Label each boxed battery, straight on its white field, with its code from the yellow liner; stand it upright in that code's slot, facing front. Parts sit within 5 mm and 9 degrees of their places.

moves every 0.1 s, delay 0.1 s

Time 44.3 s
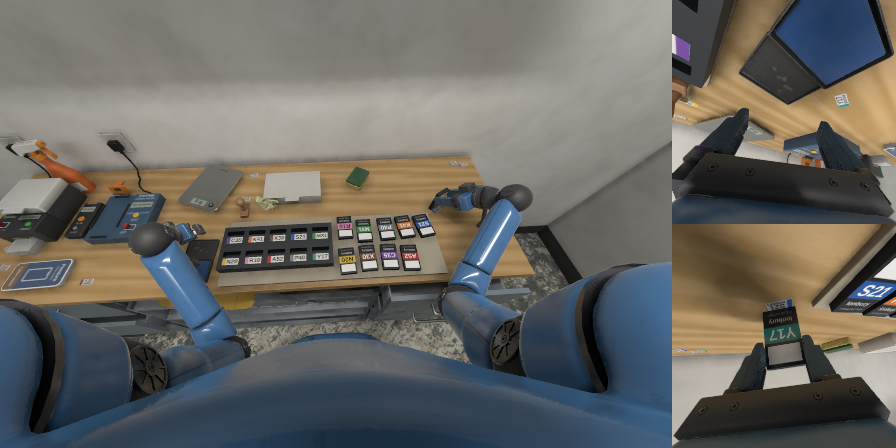C556 R596653384460570559417500444051e578639287 L382652339467582546418500442094e439648258

R506503491499497499500
R509503486499497499500
R513503482
R515503479498500499500
R516503477498502499500
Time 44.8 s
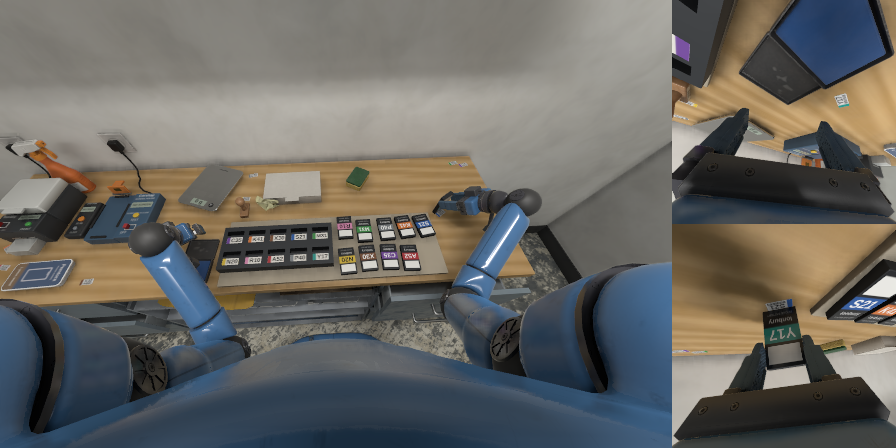C556 R600653379458570558419500441051e580640285 L382652339467582546418500442094e439648258

R516503476499503500500
R516503476
R516503477
R516503477498501499500
R516503476
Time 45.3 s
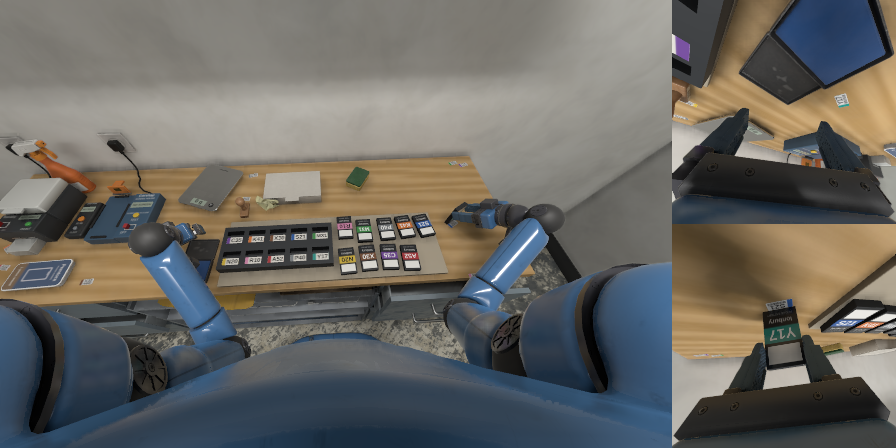C556 R607653368459570559418500443051e581642279 L382652339467582546418500442094e439648258

R515503476
R515503476
R516503476
R515503477499501500500
R514503479499507500500
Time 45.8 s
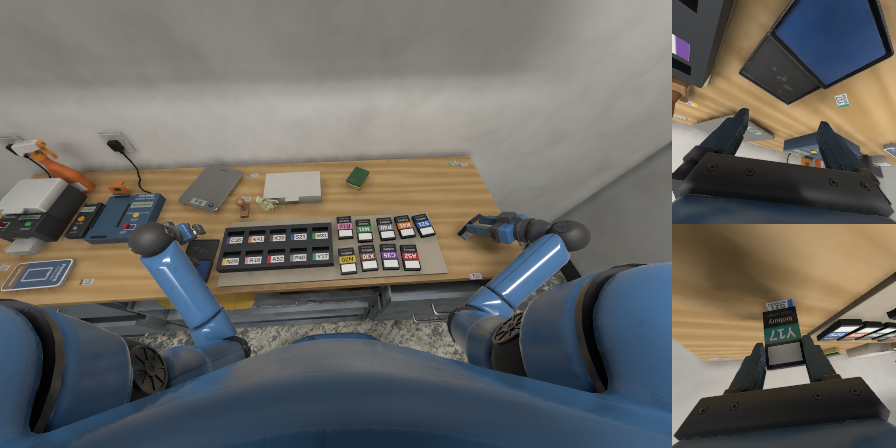C556 R616653356460570559417500444051e582642274 L382652339467582546418500442094e439648258

R513503481499514499500
R510503484498519499500
R508503486498521500500
R507503483499518500500
R506503478499513500500
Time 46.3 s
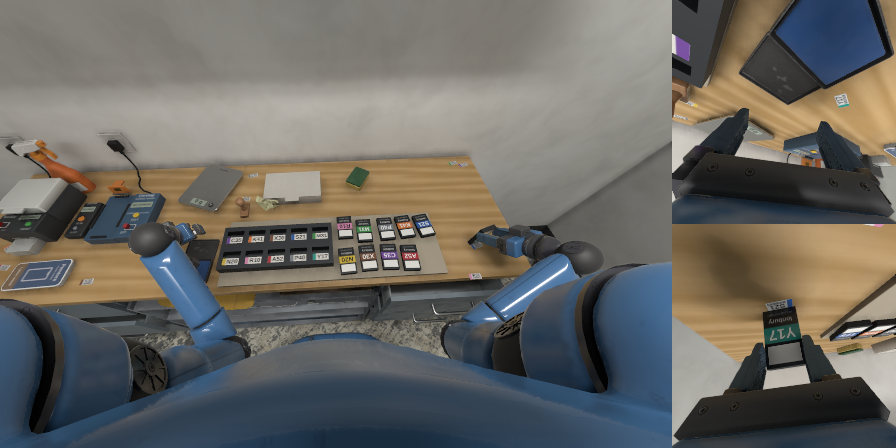C556 R623653346477570568405500468051e576646266 L382652339467582546418500442094e439648258

R506503474498507500500
R506503473498504500500
R506503473498507500500
R505503475499511500500
R503503480499509500500
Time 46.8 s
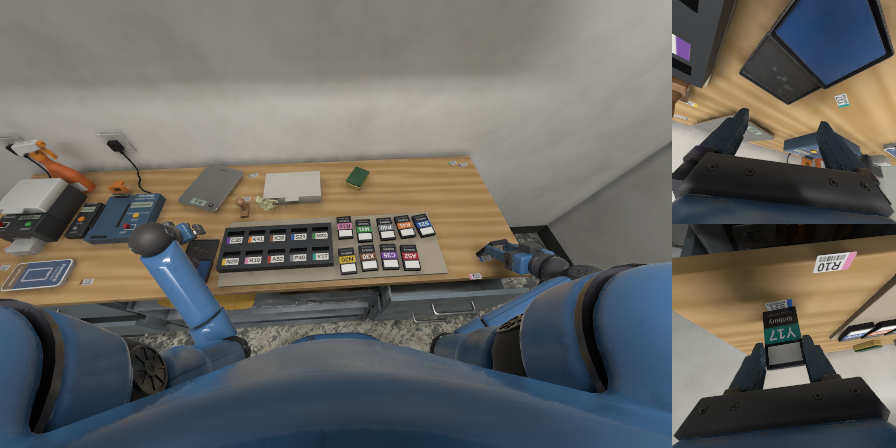C556 R626653334487570570402500482051e569648260 L382652339467582546418500442094e439648258

R501503486498505500500
R501503492
hold
hold
hold
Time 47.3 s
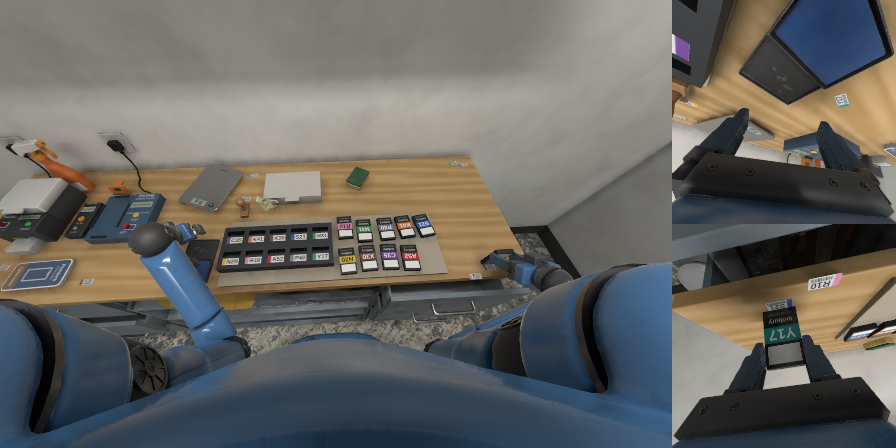C556 R627653327495570571400500492051e565649257 L382652339467582546418500442094e439648258

R501503497
R501503492
R501503488
R501503487
R500503488
R500503491
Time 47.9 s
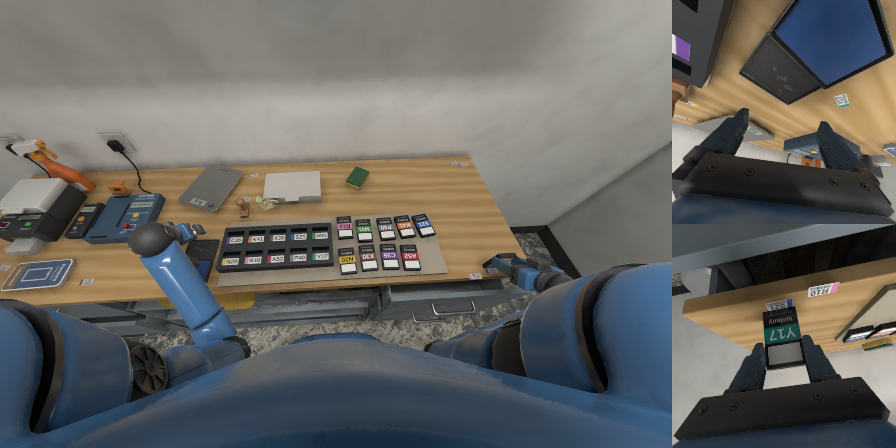C556 R628653323495570571400500493051e564649256 L382652339467582546418500442094e439648258

R500503493
R500503495
R500503497
hold
R500503498498501500500
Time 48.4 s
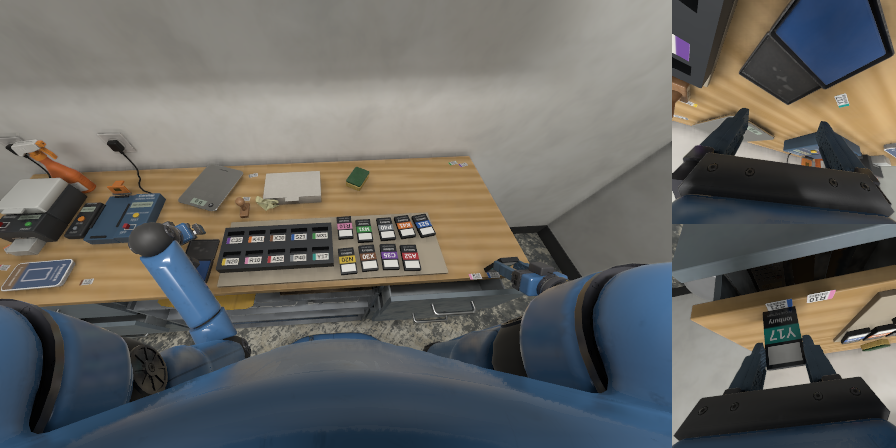C556 R628653320495570572400500493051e564649255 L382652339467582546418500442094e439648258

hold
hold
R500503500
R500502502
R500500504
R500496505
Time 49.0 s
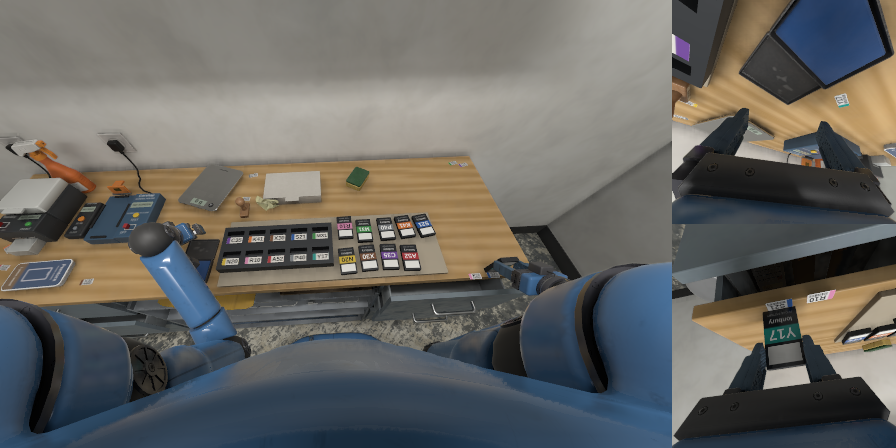C556 R628653320496571571400500494051e564649256 L382652339467582546418500442094e439648258

R499490503
R499487501
R500490500
hold
hold
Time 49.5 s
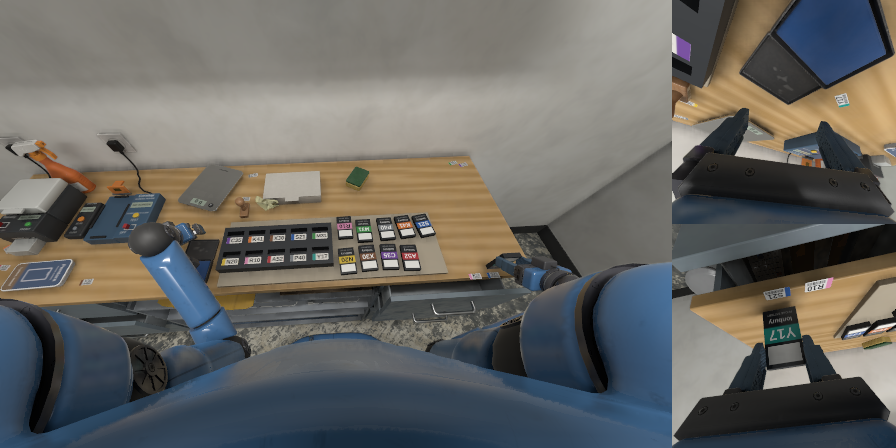C556 R628649322496571570400500494051e566649257 L382652339467582546418500442094e439648258

hold
R502499508
R506497519
R512494534
R517491547
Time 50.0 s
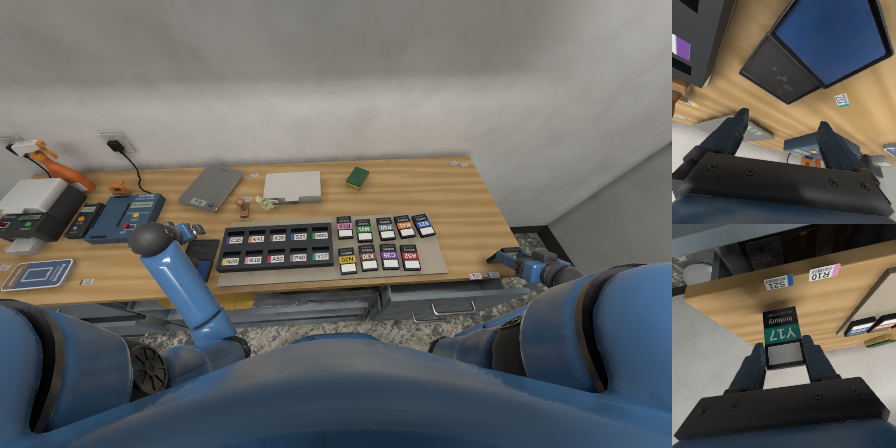C556 R630648328495571570400500493051e568648258 L382652339467582546418500442094e439648258

R519490555
R519490558
R520489559
R520488559
R520488559
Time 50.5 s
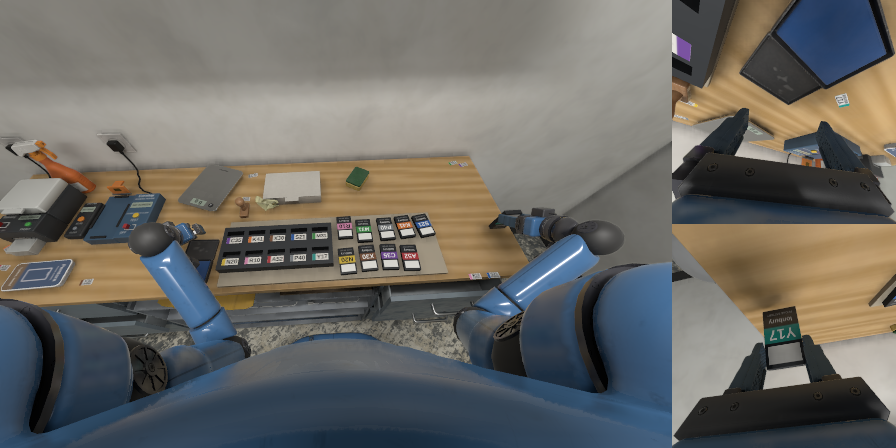C556 R640643359495571570400500493051e585642274 L382652339467582546418500442094e439648257

R520489559
R520490556
R518490551
R514492538
R509495524
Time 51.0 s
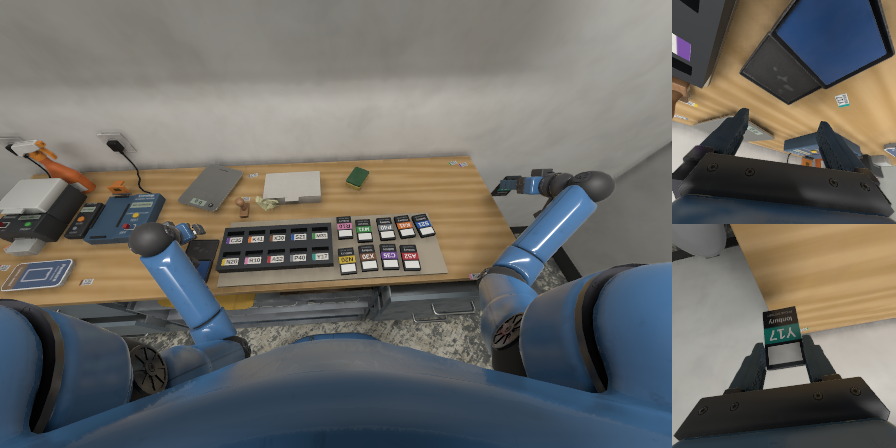C556 R649637389495571570400500493051e598627294 L382652339467582546418500442094e439648257

R504497511
hold
hold
hold
B500499501
B500493508
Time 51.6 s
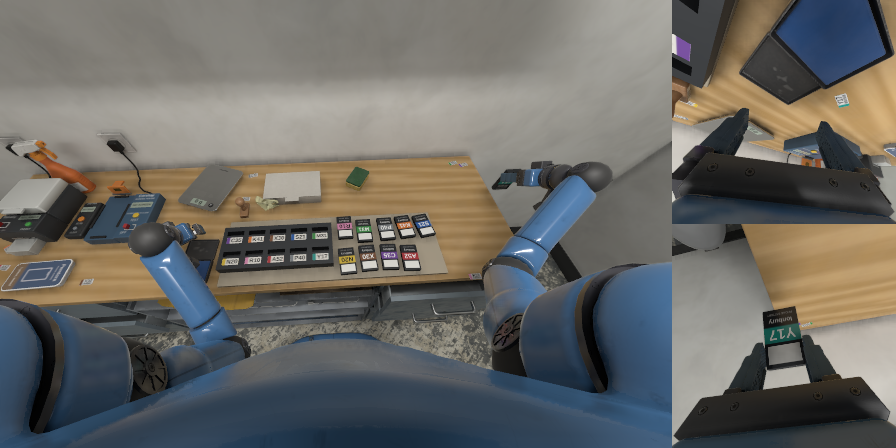C556 R651637393496571570400500493051e601622299 L382652339467582546418500442094e439648258

B499482520
B498470534
B497460545
B497455550
B497454551
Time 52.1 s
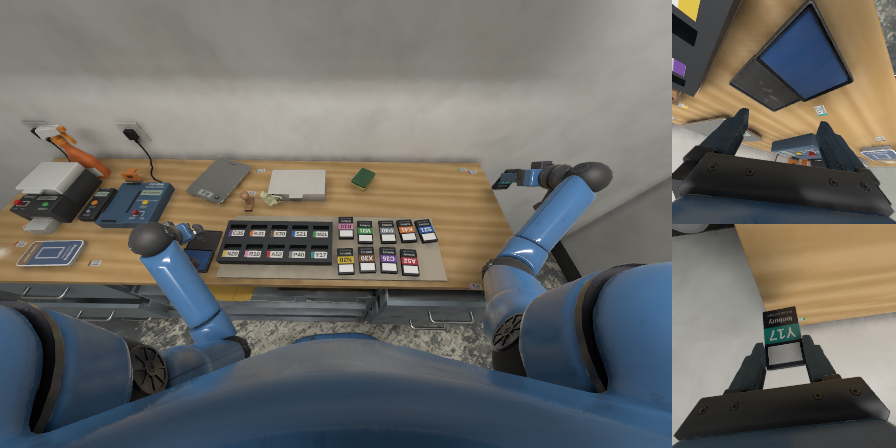C556 R651636393496571570400501493051e603622300 L382652339468583546418500442094e442648256

B498458548
B498465541
B499476529
B499488515
hold
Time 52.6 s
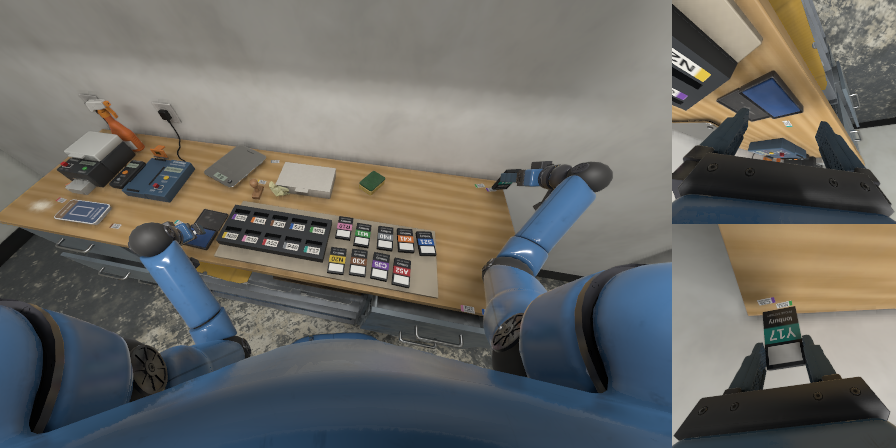C556 R651637393495571570400500493051e600622298 L381652339467582546418500442094e438648257

hold
hold
hold
hold
hold
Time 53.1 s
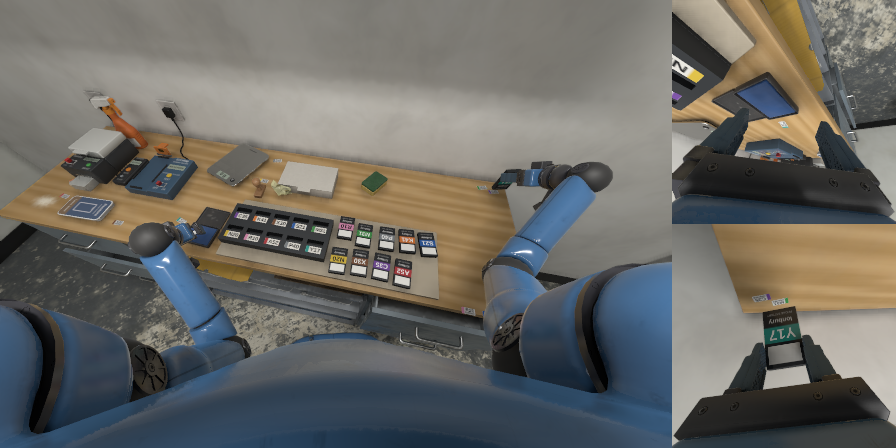C556 R651636393496571570400500493051e601622299 L382652339468582546418500442094e440648258

hold
hold
hold
R501500501
R505505506
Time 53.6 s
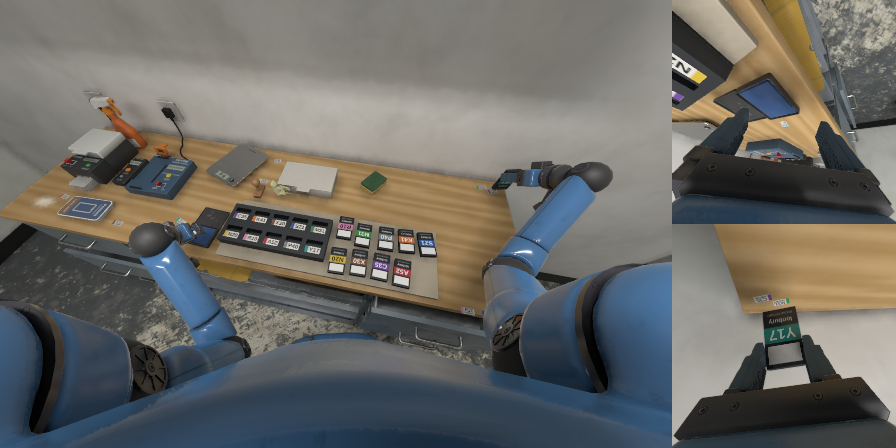C556 R651637393495571570400500493051e601622299 L382652339467582546418500442094e439648258

R509510514
R515515523
R520520530
R518519528
R514514520
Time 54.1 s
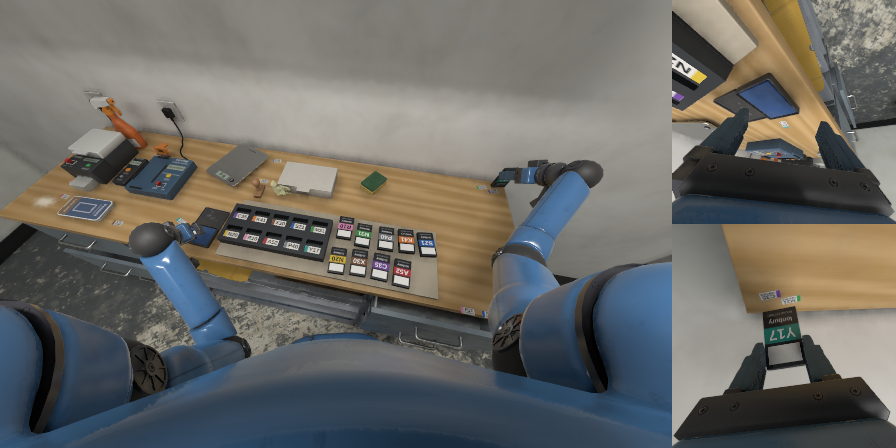C556 R657644403495571570400500493051e605613305 L382652339467582546418500442094e439648258

R508507510
R503501503
hold
hold
R501503500
